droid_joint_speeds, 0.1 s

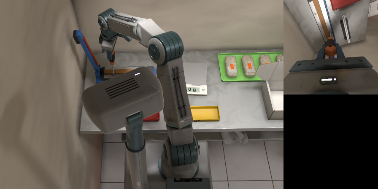R joints -9 34 30 86 -15 62 -37, 551 286 1097, 2 7 -100, -98 20 0, 31. Torso joints 588. Base. Camera -448 110 2315, 54 2 -84, 0 -100 -3

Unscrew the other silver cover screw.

[0.40, 0.21, 0.70, -0.06, -0.48, 0.24, -1.89, 0.80, -0.003, 0.000, 0.000, 0.00]
